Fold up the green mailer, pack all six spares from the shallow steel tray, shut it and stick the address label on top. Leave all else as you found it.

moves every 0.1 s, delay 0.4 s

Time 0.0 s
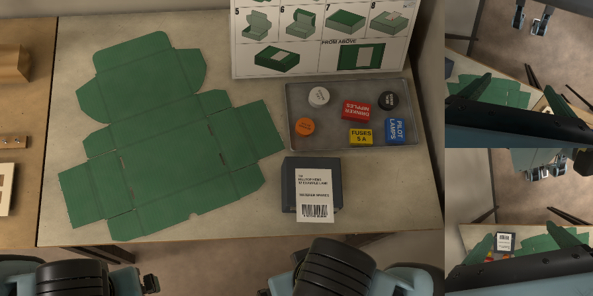C570 R526675258500600500404500473110e588648223 L456681253499600500404499472110e388661239

hold
B505501495
B516504483
B531508468
B544511456
B552512449
B553512447
B548511451
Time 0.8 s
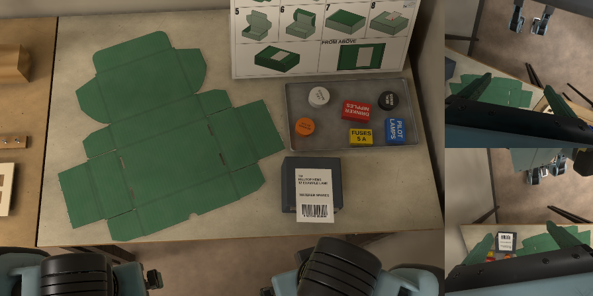C570 R527675259500600500403500476110e588648223 L457680257499600500403499475110e388661243

B538509460
B525506474
B510503489
hold
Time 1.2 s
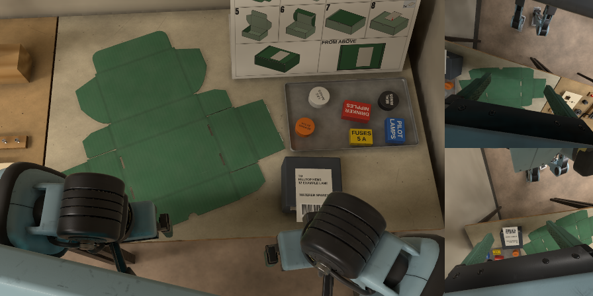C570 R530676271500600500400500491110e585648224 L460681280499600500400499490110e391661273

hold
hold
hold
hold
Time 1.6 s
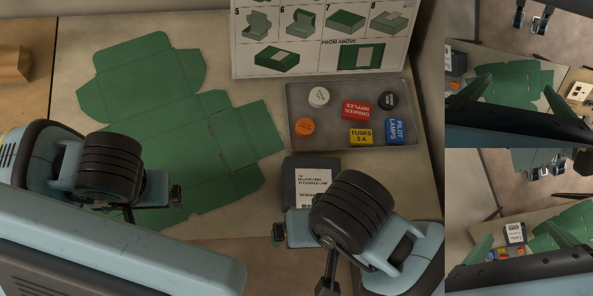C570 R532676275500600500400500498110e584648225 L463681289499600500400499497110e394661291

hold
hold
R500498500 L500497500
R500492500e503497505 L500491500e500491498
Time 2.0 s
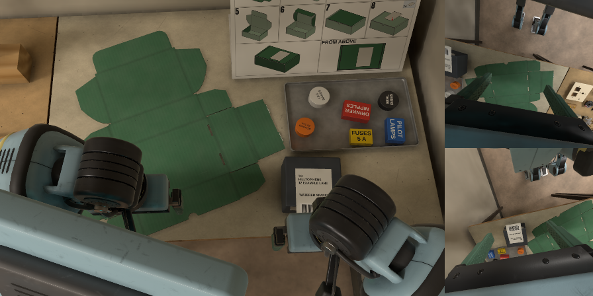C570 R532675275500600500400500498110e584648224 L463681288499600500400499497110e394661290

R500486499e504492507 L500486499e499484497
R500486500e503490505 L500487500e499485498
R500493500e501495504 L500494501
R500498501e501500503
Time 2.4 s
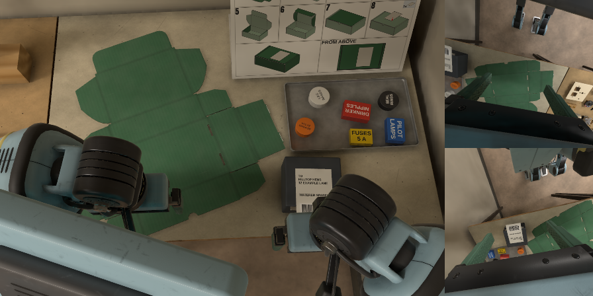C570 R532675274500600500400500498110e584647225 L463680287499600500400499497110e394661290

hold
hold
hold
L489521513500495499490e478499499
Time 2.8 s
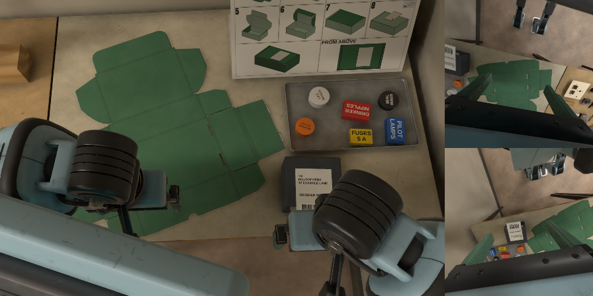C570 R532670274500600500400500498110e585644227 L463675287499600500400499497110e394655289

L479543527501491499500e458499497
L473551532500489498500e457505498
L473551531500489498500e464518503
L475551531500489498500e469528506
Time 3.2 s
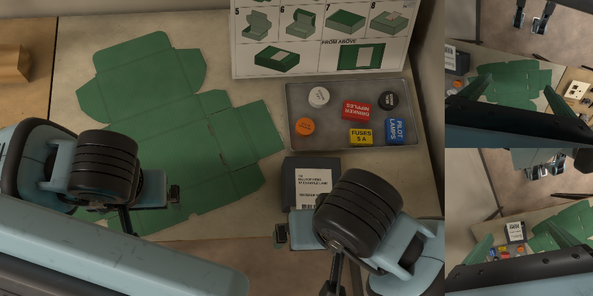C570 R532670274500600500400500498110e585645227 L463676288500600500400500496110e394655289

L475551532501489498500e472530505
L474551532501490499500e474530503
L476548528500491499500e479528502
L486529517500494499500
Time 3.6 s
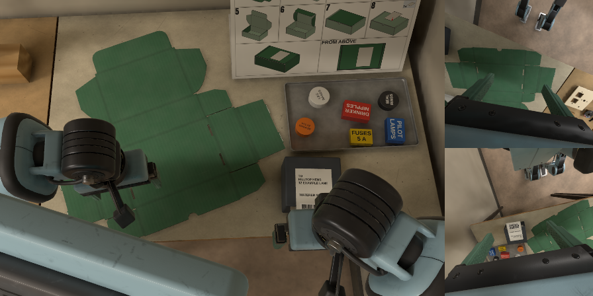C570 R532670274500600500400500498110e585645227 L452699302502600500402502479100e377659289

L496509506
L500500500
hold
hold
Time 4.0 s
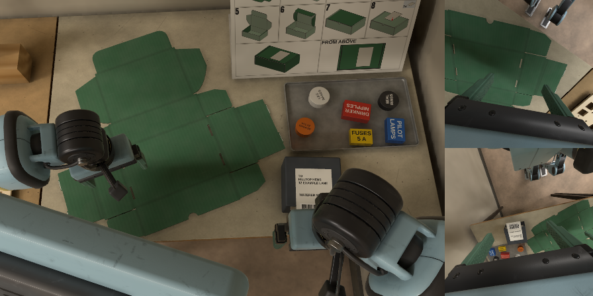C570 R532670275500600500400500498110e585645227 L442720315504600501406504465100e366672291

hold
hold
R501500500
R503501501500501501500
R506501502501502502500e504504495
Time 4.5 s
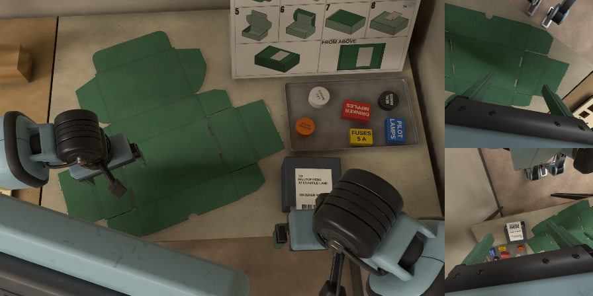C570 R532670275500600500400500498110e585645227 L441721315504600501406504465100e365673291

R509501502501503503500e506506493
R511501503502503504500e507509493
R513503504502503504500e508512493
R514504504502504505500e509514493
R516504505502505506500e510517493
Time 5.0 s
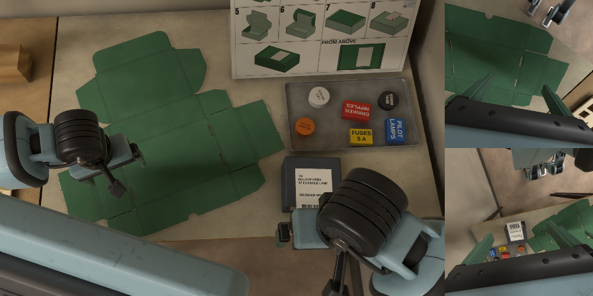C570 R533670275499600500400499499110e586646227 L441720315504600501406504465100e365673291

R517506506502505507500e510519493
R518508507501504507500e511521493
R518509507502504508500e511523494
R518511508502504508500e511526495
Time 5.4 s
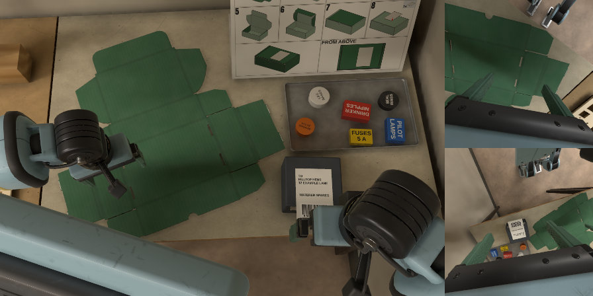C570 R539671276492600503400492504110e590651223 L441721315504600501406504465100e365673291

R517514510502503509500e510528498
R515517512501502509500e510530501
R513518513501502509500e509532504
R510520515501501509500e507532507
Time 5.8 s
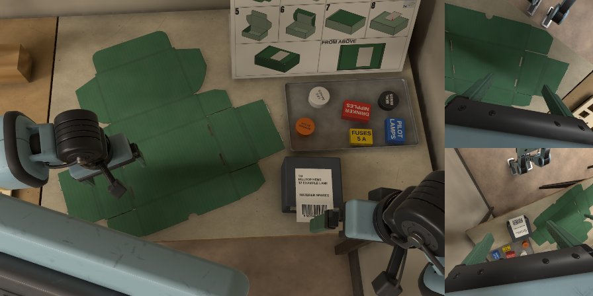C570 R547675279481598507403480511110e594660220 L441720315504600501406505465100e365673291

R506522517501500509500e505532511
R501523519501498509500e504531514
R496523521500497508500e501531518
R492523522500496507500e499529523
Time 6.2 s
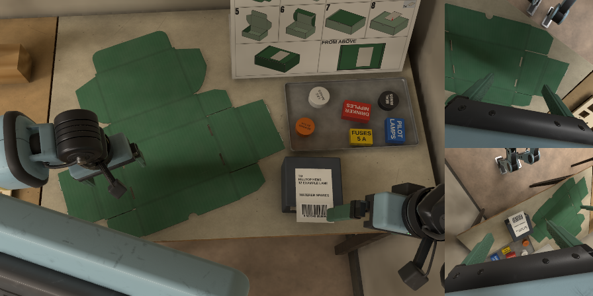C570 R554682284468594510407466514110e599674221 L441720315504600501406505465100e365673291

R486523524500494506500e497528527
R480522525501493505500e494524529
R475519526501492504500e491521533
R471518526500491503500e489516534
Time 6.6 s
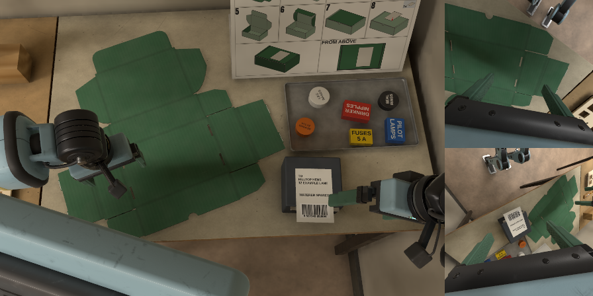C570 R554692292455589510412454511110e600688227 L441720315504600501406504465100e365673291

R468516525500491501500e487510535
R466515524500492500500e485507535
R465514522500493499500e484503533
R465513521499493498500e482500533
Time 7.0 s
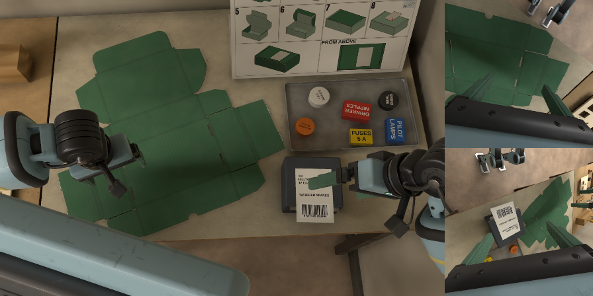C570 R546702303447584505415447502110e598699241 L441721315504600501406504465100e365673291

R465512519499493497500e481496532
R466511518499493495500e480492531
R467511516500494494500e480490528
R469510514501494493500e480488525
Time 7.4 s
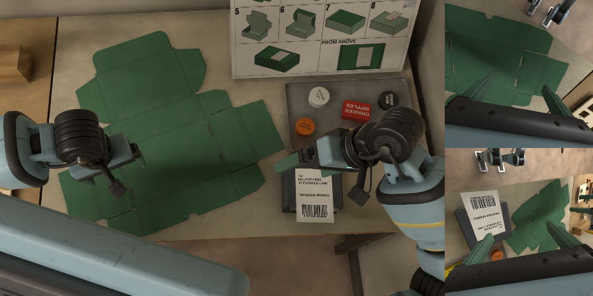C570 R531709314446584498416447491110e591702256 L441720315504600501406504465100e365673291

R471509513502494492500e480485523
R474508511502495491500e480484522
R477507510502496491500e480482519
R480506510503496491500e480481517
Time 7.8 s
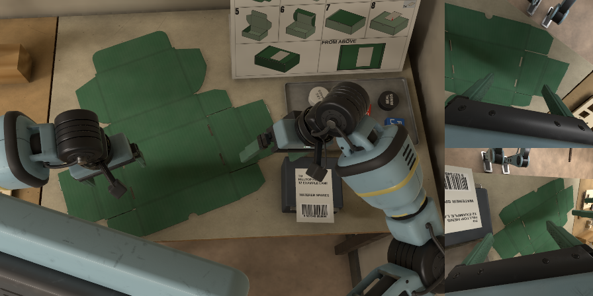C570 R516714322453588491414452483110e582699271 L441721315504600501406504465100e365673291

R483505510504496491500e483481513
R486506508503497491500e483482512
R488503508503498491500e484483510
R491502508503498492500e486485509
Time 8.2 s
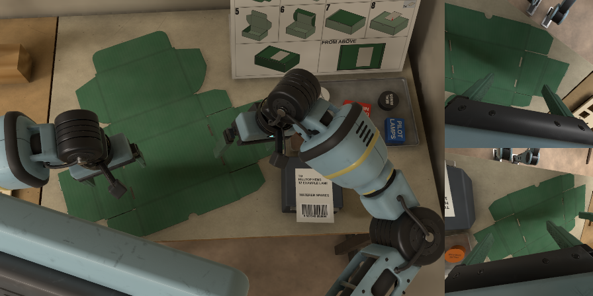C570 R504718327467594489410465474110e573692281 L441721315504600501406504465100e365673291

R493502507503498493500e487486506
R495502507503498493500e488486505
R496502506503499494500e491488503
R497500505503499495500e492492503
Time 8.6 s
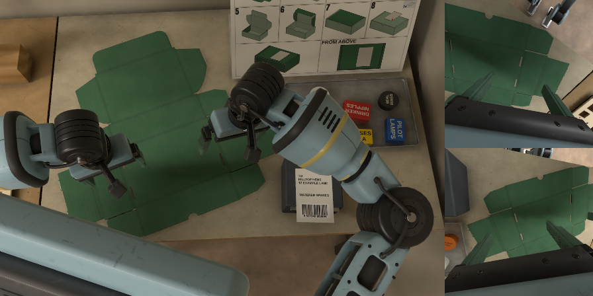C570 R498720332481598492407479469110e566684286 L441721315504600501406504465100e365673291

R498500503502499496500e494494502
R499500502501500497500
R500500502
hold
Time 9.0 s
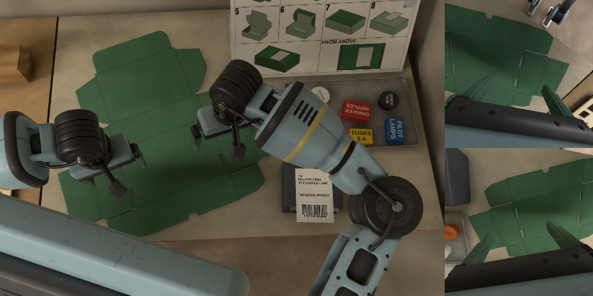C570 R496721335491600496407491465110e560678289 L441721315504600501406504465100e365673291

hold
hold
R497525507500500500490 L497526508
R494548514e494520508 L494549515
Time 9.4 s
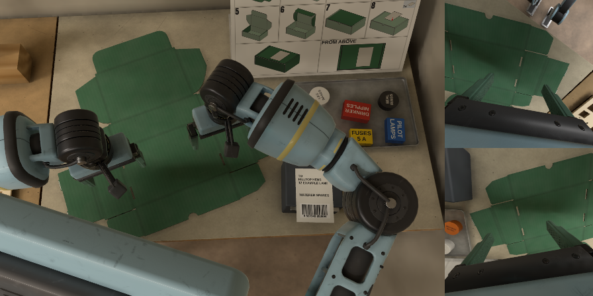C570 R495721336496600498407496465110e558676290 L441720315504600501406504465100e365673291

R494543513e493516506 L495543513
R497521506 L497521506
R499507500501500500500 L499507501
R500501500
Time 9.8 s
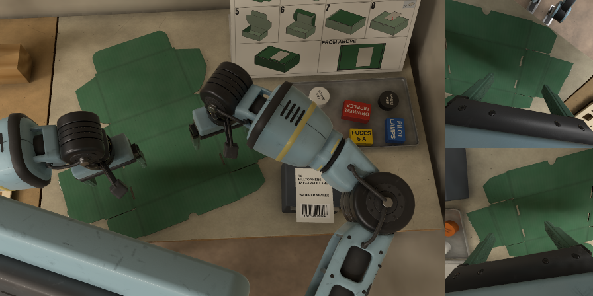C570 R495728338496600498407496465100e558678290 L441728317504600501406504465100e365676292

hold
L500501500
hold
hold
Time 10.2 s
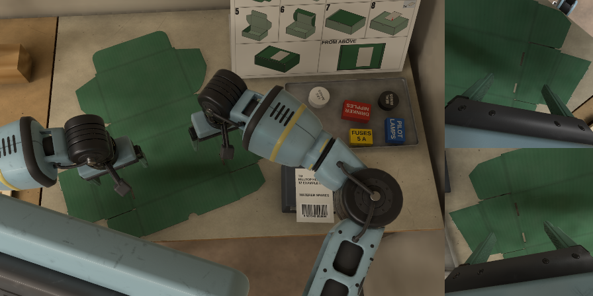C570 R493737340496600499407496465100e556683292 L440736320504600501406505465100e364682293

R500511500500499500500 L500511498500499500500
R499522500 L500521496
R499523501 L500521496
R499515501 L500514497
R500507500 L500507498
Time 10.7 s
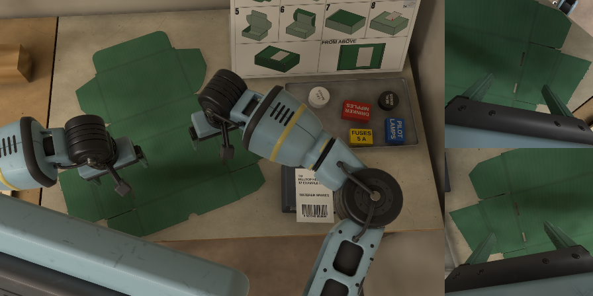C570 R493737341496600499407496465100e556683292 L440737320504600501406505465100e364682293

hold
R500505499 L500505499
hold
R499505499 L499505500500500499500
